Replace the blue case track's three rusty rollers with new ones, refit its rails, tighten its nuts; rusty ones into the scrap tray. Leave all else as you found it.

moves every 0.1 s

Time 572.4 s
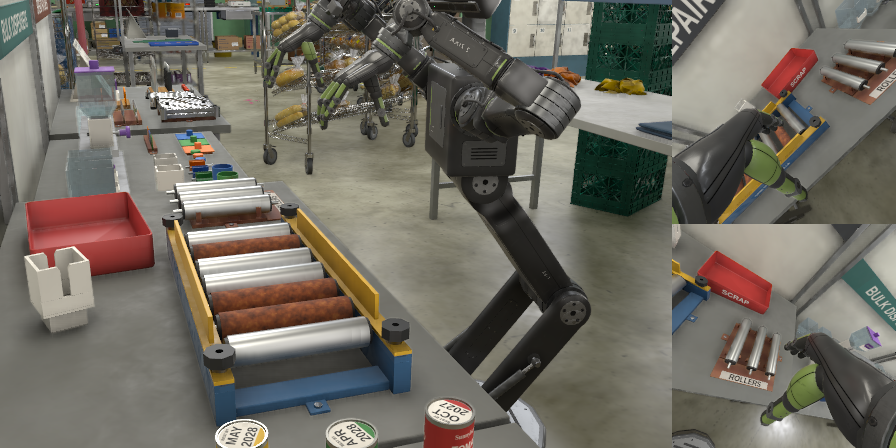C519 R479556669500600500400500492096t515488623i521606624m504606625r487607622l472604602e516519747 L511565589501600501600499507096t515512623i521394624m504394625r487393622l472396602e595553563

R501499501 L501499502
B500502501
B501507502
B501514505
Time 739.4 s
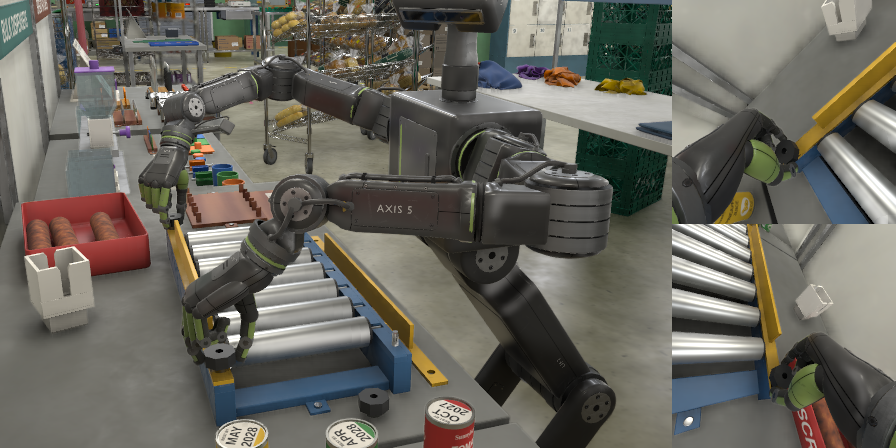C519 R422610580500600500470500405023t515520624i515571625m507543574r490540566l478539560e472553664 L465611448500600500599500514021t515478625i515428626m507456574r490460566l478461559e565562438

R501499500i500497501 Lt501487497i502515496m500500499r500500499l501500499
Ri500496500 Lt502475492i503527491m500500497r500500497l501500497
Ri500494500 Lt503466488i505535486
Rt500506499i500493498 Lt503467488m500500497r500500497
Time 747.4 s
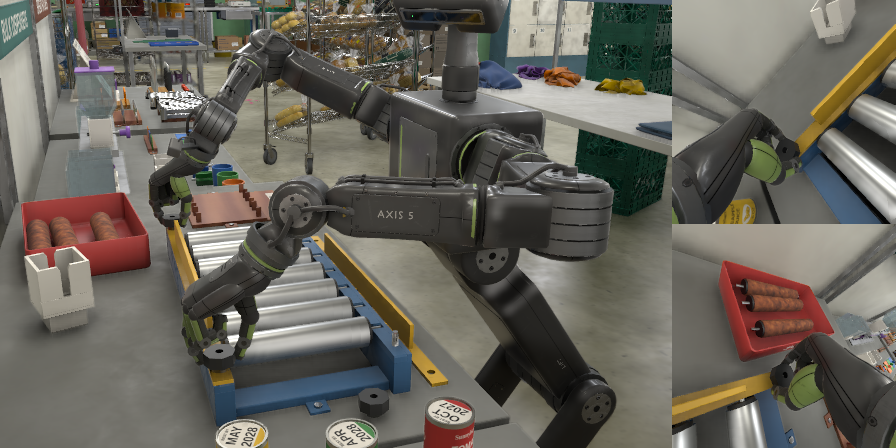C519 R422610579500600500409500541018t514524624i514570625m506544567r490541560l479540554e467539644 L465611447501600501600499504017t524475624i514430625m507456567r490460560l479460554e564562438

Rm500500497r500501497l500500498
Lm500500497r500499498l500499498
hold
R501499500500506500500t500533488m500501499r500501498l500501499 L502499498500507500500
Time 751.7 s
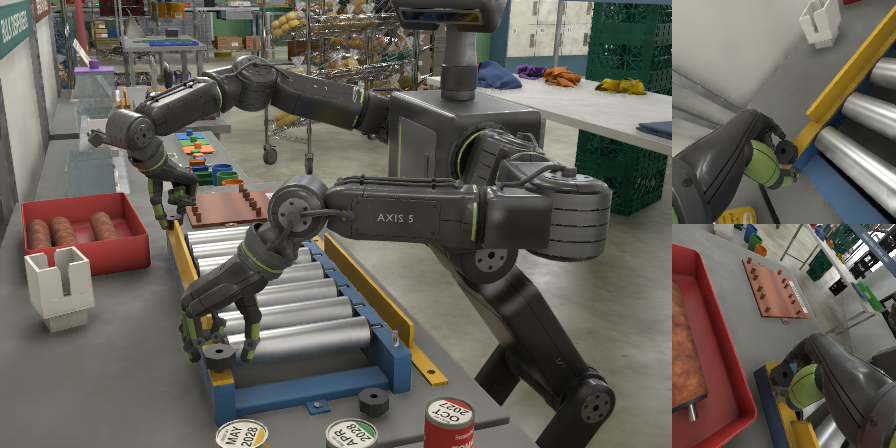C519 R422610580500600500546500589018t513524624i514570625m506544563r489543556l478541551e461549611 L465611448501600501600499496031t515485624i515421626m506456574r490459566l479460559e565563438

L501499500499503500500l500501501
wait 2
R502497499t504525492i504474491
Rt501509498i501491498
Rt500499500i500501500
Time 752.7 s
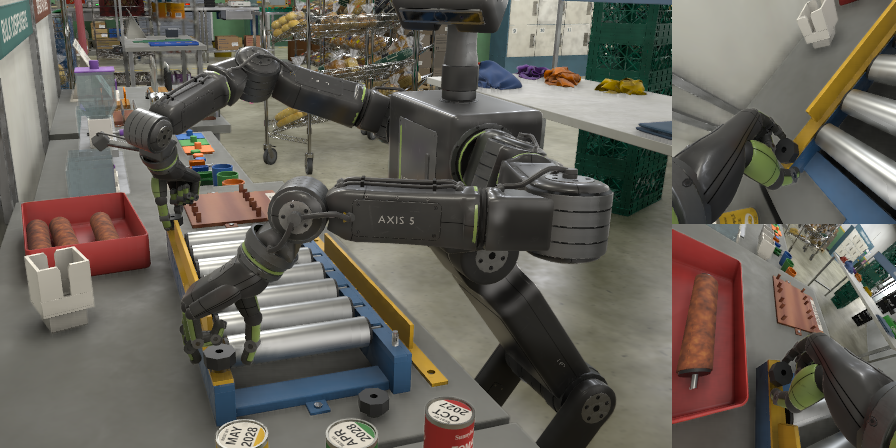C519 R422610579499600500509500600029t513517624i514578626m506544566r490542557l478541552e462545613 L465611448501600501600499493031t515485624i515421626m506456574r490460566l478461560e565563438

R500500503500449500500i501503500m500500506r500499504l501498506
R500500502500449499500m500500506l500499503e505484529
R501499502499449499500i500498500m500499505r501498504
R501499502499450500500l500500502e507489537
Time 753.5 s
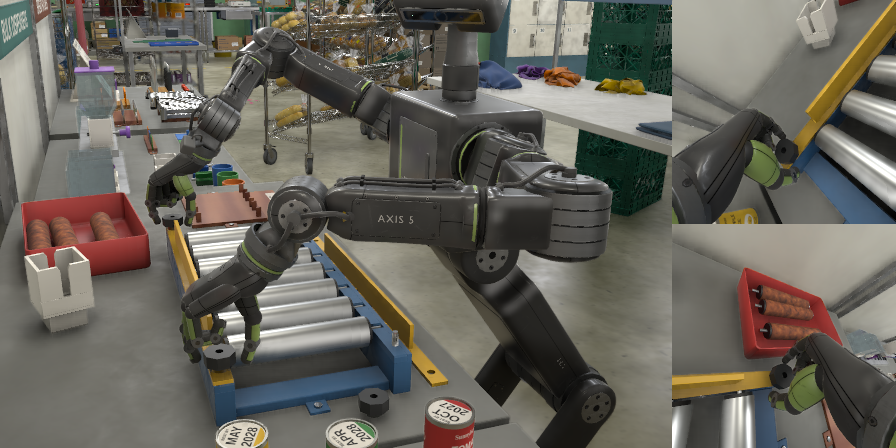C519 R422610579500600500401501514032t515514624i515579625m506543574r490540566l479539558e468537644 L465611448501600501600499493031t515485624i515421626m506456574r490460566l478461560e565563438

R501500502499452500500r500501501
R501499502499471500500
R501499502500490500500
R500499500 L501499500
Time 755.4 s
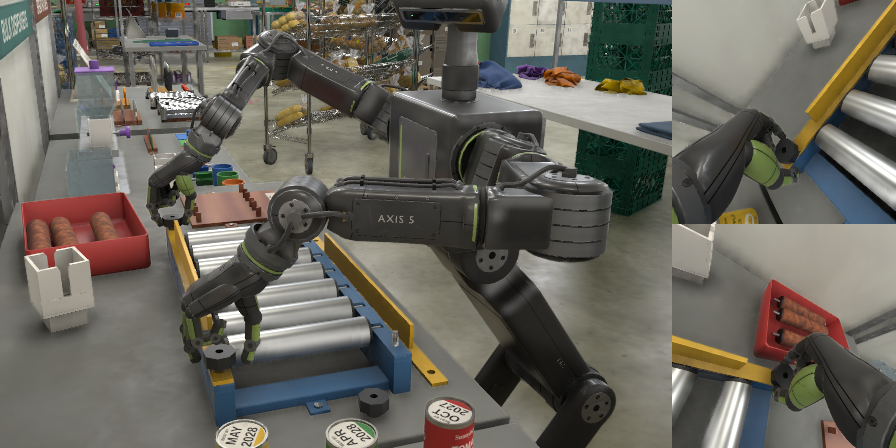C519 R422610579500600499400500495019t512523624i516570625m506544569r490540562l479540556e469539650 L465611448501600501600499493031t515485624i515421626m506456574r490460566l478461560e565563438

R501498503501545501500t508533489m500500497l500500498
R502498504501534500500t511533489m500500497r500501497l500501498
R502498505501523500500
R502499503500491500500t515532489m500501497l500501498e501501507
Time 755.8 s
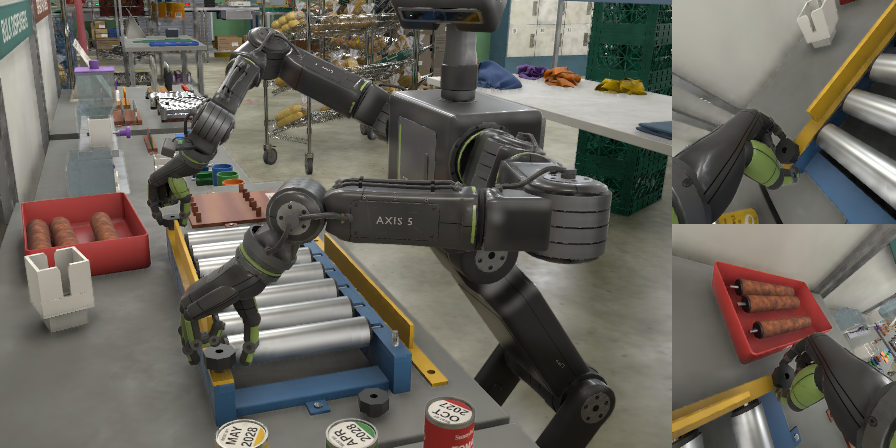C519 R421610578499600499413500550017t507524623i518569625m506544565r491541558l479540553e466537637 L465611447501600501600499493031t515485624i515421626m506456574r490460566l478461560e565562438

Rt516532489r499501498
hold
hold
R502499502500501500500
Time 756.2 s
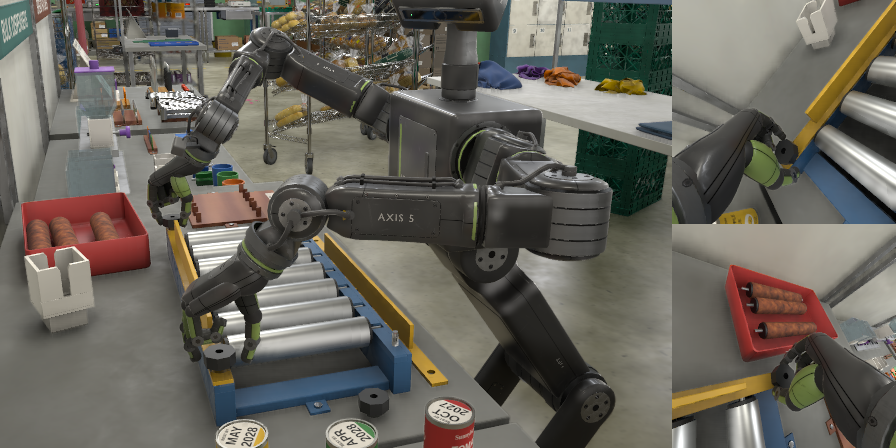C519 R422610579500600499407500536019t512523624i517569625m506545563r490542556l478541551e467537641 L465611448501600500600499493031t515485624i515421626m506456574r490460566l478461560e565562438

Rt506517496i501483496r500501500
R502498502t500499500i500499500r501500500 L501497502
R501497502t500498500i500502500r500499500 L501496502
R501497502t500496500i500503500r500499500 L501495502
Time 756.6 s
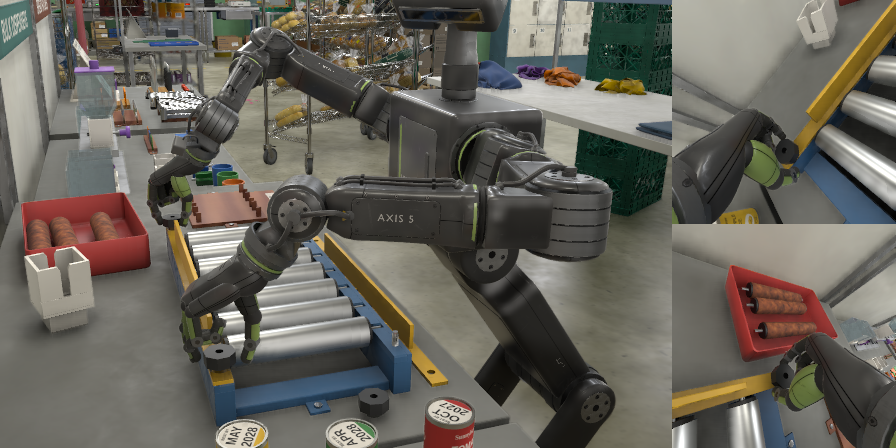C519 R422610579499600499407500536021t512522624i517571626m506545563r490542556l478541551e467537641 L465611448501600501600499493031t515485624i515421626m506456574r490460566l478461560e565562438

R501491502t501491500i500508500m500499503r500499502l500499502 L501492501
R501482502t502492500i498509500m500499506r500501504l501498503 L500487501
R505474499500498500500t502495500m500500507r500500505l500499505 L502478503
R512469494500493501500t502499500i498501500m500500506r500499503l500499503 L504469505
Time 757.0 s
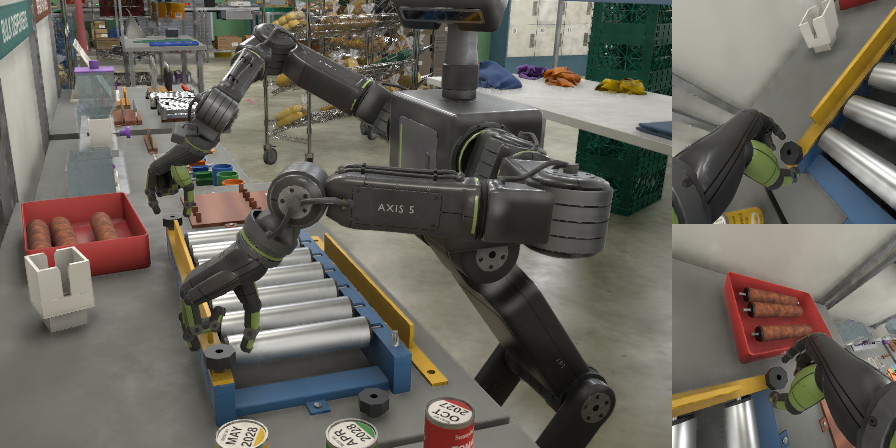C519 R423603578499600499406500535033t514514624i516580625m506544568r490541560l479539554e469534642 L465605448501600500600499493031t515485624i515421626m506456574r490460566l478461560e565561438

R524474488500485501500t501501500m500500505r500500502e510485505 L511470512500498501500
R536486481500477502500i500498500m500500504r500500502l500500502 L521481523500493503500
R544495477500472503500r500500502 L529491531500490503500
R547498474500471503500r500500502 L531495533500490503500
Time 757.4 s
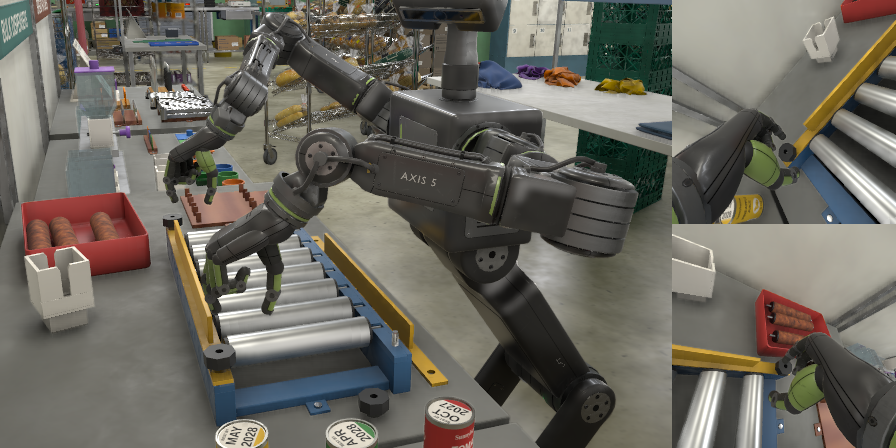C519 R434596572497600499401497511032t514515624i515579626m506544573r490541562l478539557e472530645 L471597454498600500600502500031t515485624i515421626m506456574r490460566l478461560e572562438

R545499475500471502500r500500502l501500502 L529497532500491503500
R544499475500471502500r500500502e502495497 L526498531500492503500
R537498480500476502500e502495497 L522498526500493502500
R528498486500482501500r500500501e501497496 L516497518500495501500
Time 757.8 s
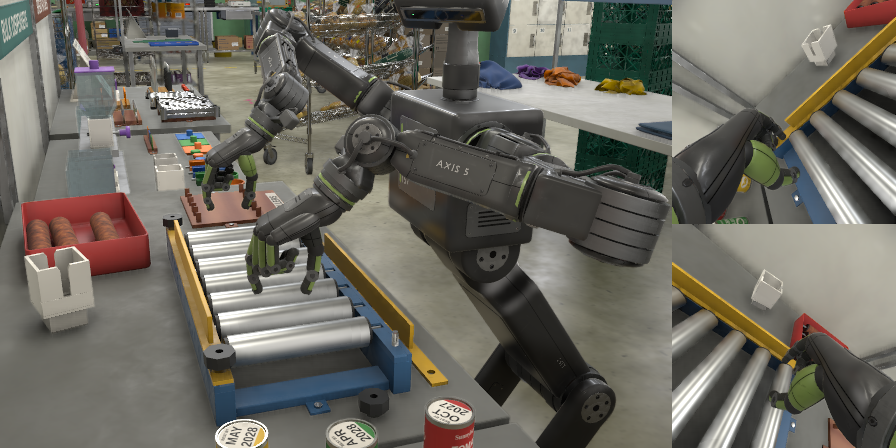C519 R454596560493600498406492466032t514515624i515579625m506544574r490541565l479539559e473528644 L484596468493600499599507514031t515485624i515421626m506456574r490460566l478461560e580564438

R517499492500489500500 L509498511500497501500
hold
R501500501 L502500502
L501499502
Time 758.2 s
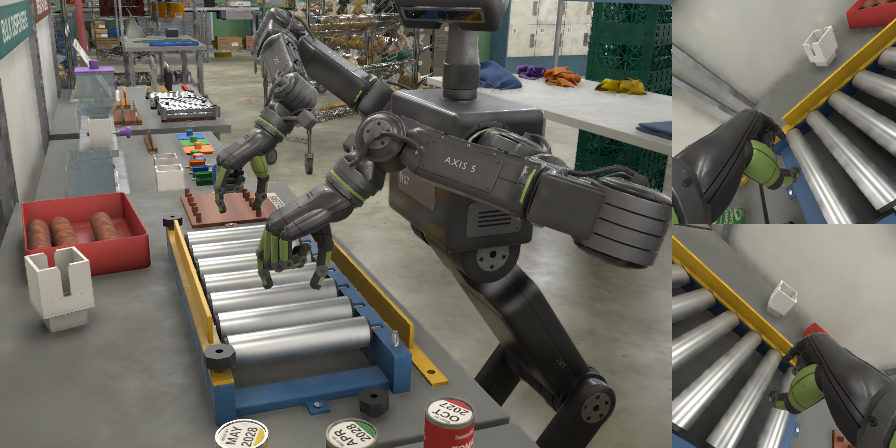C519 R458596557493600497410492456032t514515624i515579625m506544574r490541566l479539559e473528643 L487596470492600499598508517031t515485624i515421626m506456574r490460566l478461560e581564439

hold
B497499500
B486497501
B471494501
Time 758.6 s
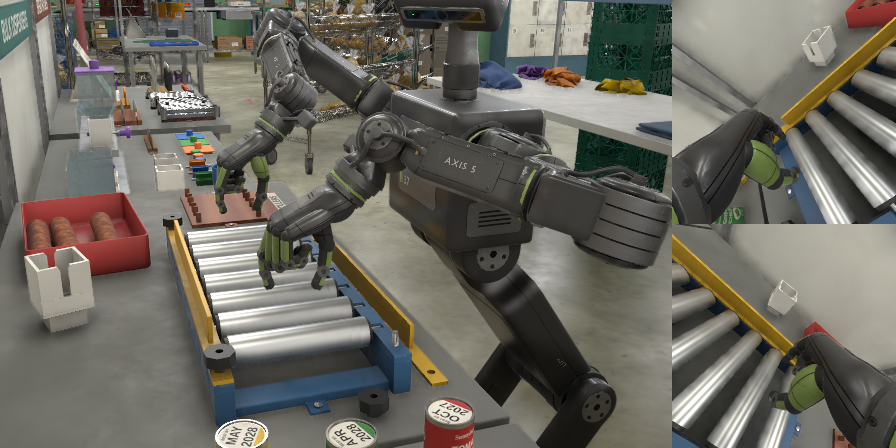C519 R459596558494600497410493457032t514515624i515579625m506544574r490541566l479539559e475528644 L488597471493600499598507517031t515485624i515421626m506456574r490460566l478461560e583564440

B457492500
B448490500
R505497503 B442489501
B442488501
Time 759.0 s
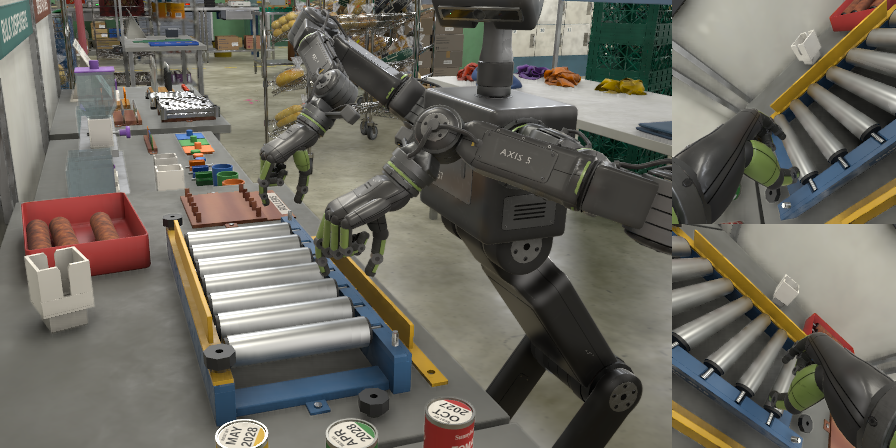C519 R480595569493600497410492457032t514515624i515579625m506544574r490541566l479539559e494527655 L509595482492600499598508517031t515485624i515421626m506456574r490460566l478461560e603565450

B447489501
B457491500
B469494500
B483496500
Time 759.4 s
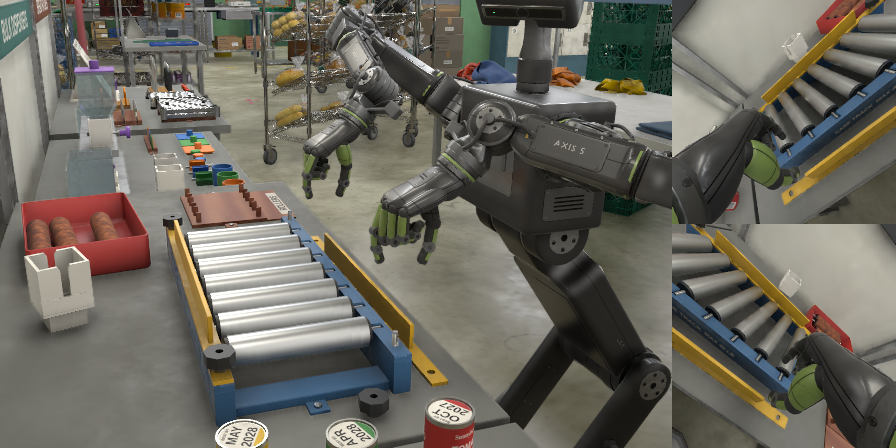C519 R497595578493600497410492457032t514515624i515579625m506544574r490541566l479539559e511528664 L525595491492600499598508517031t515485624i515421626m506456574r490460566l478461560e619564460

hold
hold
hold
hold
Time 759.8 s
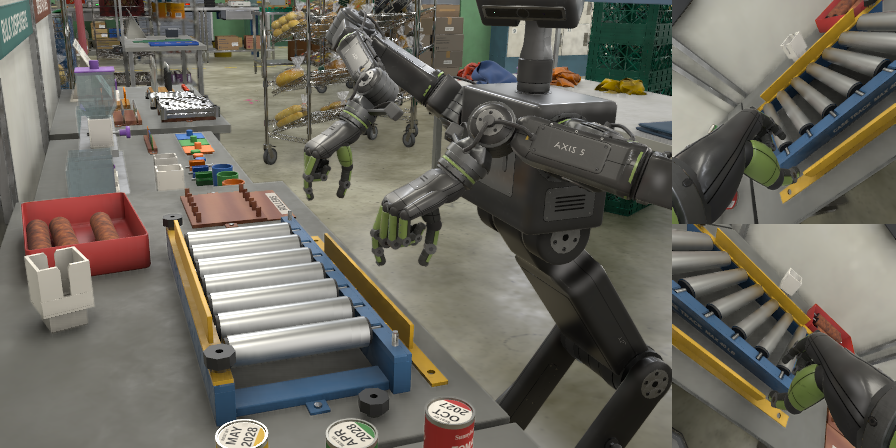C519 R497596578493600497410493456032t514515624i515579625m506544574r490541566l479539559e511528664 L526596492492600499598508517031t515485624i515421626m506456574r490460566l478461560e620564460

hold
hold
hold
hold
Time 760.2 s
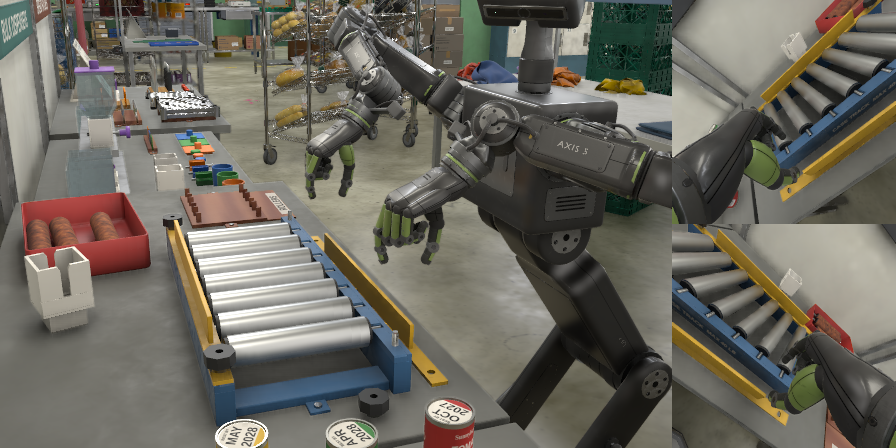C519 R498596579493600497410492456032t514515624i515579625m506544574r490541566l479539559e512528664 L527596492492600499598508517031t515485624i515421626m506456574r490460566l478461560e621564460

hold
hold
R501504502t501512500i500488500 L502503502t500488500i500512500
R503509502 L503509502i500513500
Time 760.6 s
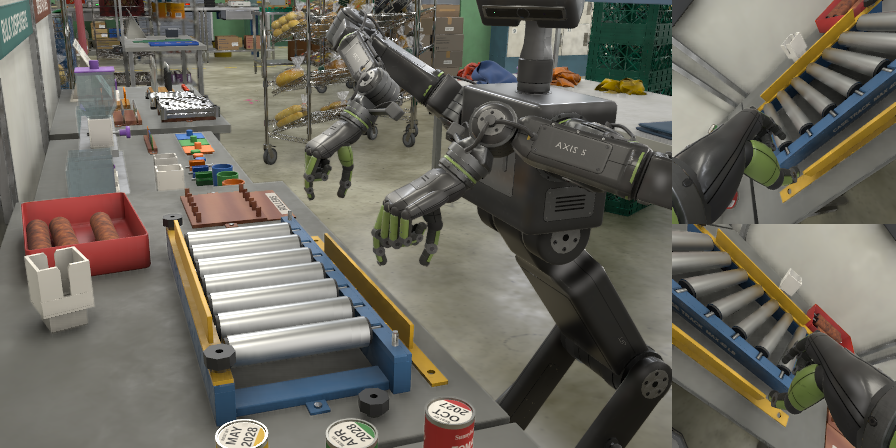C519 R498597578493600497410493456029t515517624i515577626m506544574r490541566l479539559e511528664 L526597492492600499598508517029t515484624i515423626m506456574r490460566l478461560e621565460

R503516502t500511500i500487500 L503518502t500488500i500513500
R502522502499500500500t500508500i500494500 L502524501t500497500
R501525502t500502500i500496500 L502525501t500497500
R501523502t500502500 L502524502t500497500
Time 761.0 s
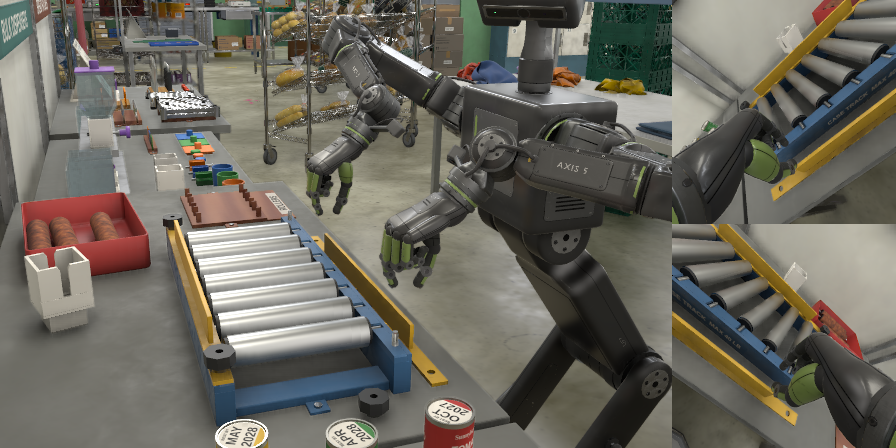C519 R498604579493600497410492456011t515528624i515565626m506544574r490541566l479539559e508533662 L527605492492600499598508517012t515473624i515436626m506456574r490460566l478461560e623567461

R501517502t500501500i500495499e495507493 L501518502t501494499i501507498m500500499r500500499
R502510502t500508498i501490497m500500498r500500498l500500499 L501511502t500497500i500501500m501500500r501500500
R501504501t500502499i500497499m500499500r499500500l500500501 L501504501t500499500m500500501r501500500
R501501501t500500501i500504501m500500501r500500501 Lm500500501r500500501
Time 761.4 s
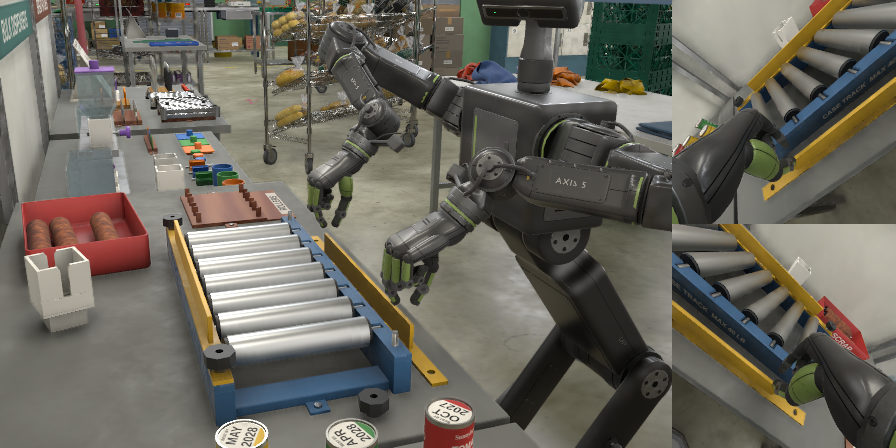C519 R498611579493600496410492456003t515532623i516557624m506544573r490541565l479539559e506535661 L527612492492600499598508517006t515469624i516439625m506456574r490460566l478461560e623568461

Rt500497501l500500501 Lr499500500
Ri499504501
hold
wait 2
L500498502
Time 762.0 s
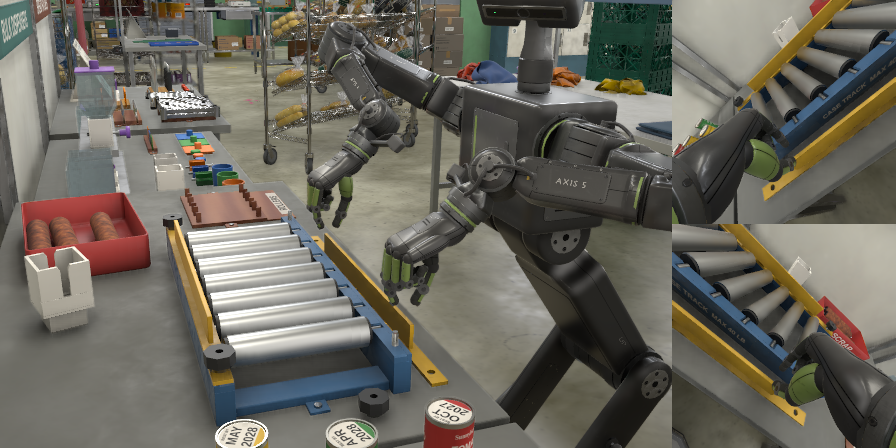C519 R498611579493600496410492456008t515531624i515563625m506544574r490541566l479539560e506535661 L527612492492600499598508517008t515470624i515437626m506456575r490460566l478461560e623568461

hold
hold
hold
R501507502 L501506502
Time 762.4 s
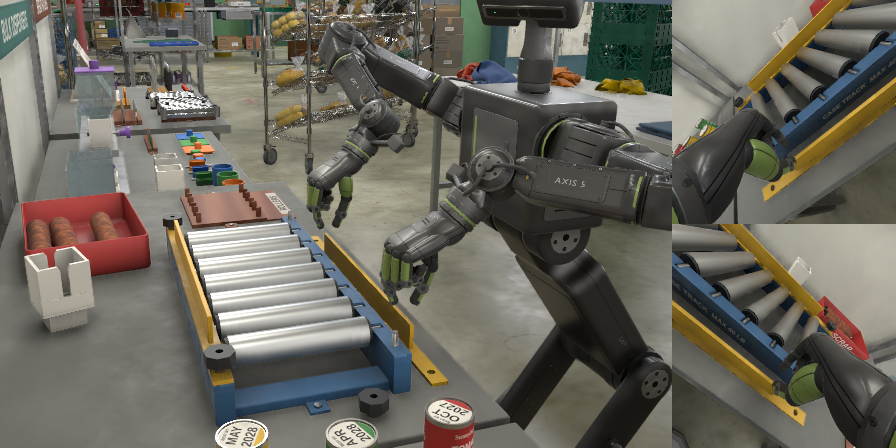C519 R498611579493600496410492456008t515531624i515563625m506544574r490541566l479539560e506535661 L527612492492600499598508517008t515470624i515437626m506456575r490460566l478461560e623568461

R502514503 L501514502
R502518503 L501518501
R501519502 L501518501
R501518501 L501516501499501500500
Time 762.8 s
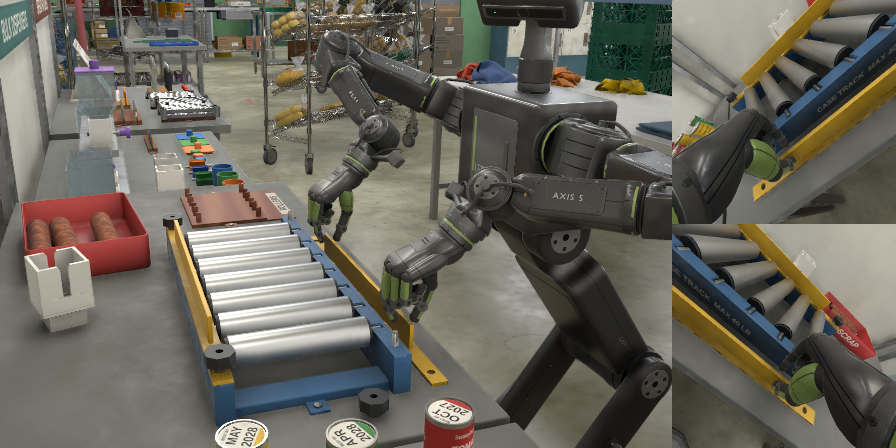C519 R499620579493600496410492456008t515531624i515563625m506544574r490541566l479539560e504540659 L527620492492600499598508517008t515470624i515437626m506456575r490460566l478461560e623569461

R501514501 L501514502
R501508501e498503495 L501508502500500500500
hold
hold
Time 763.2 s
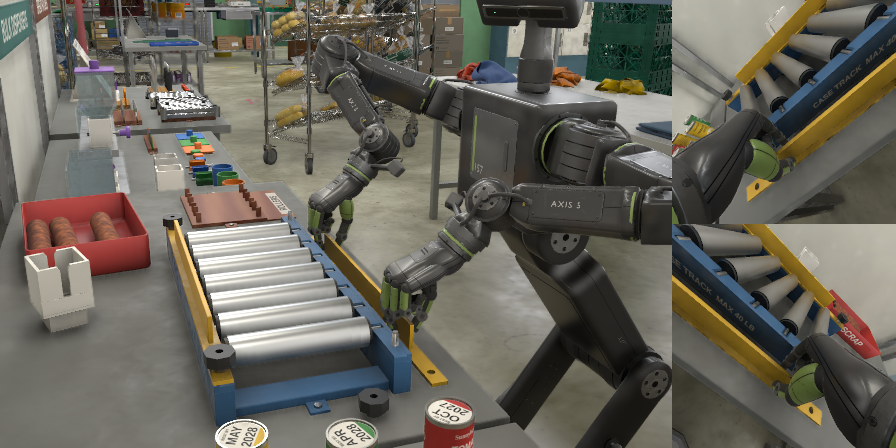C519 R499623579493600496410492456008t515531624i515563625m506544574r490541566l479539560e502542657 L527623493492600499598508517008t515470624i515437626m506456575r490460566l478461560e623569460

hold
Rt500504500i501495500 Lt500495500i501506500
hold
Ri501495500 Lt500495500i501507500
Rt500504500i501495500 Lt500495500i501507500
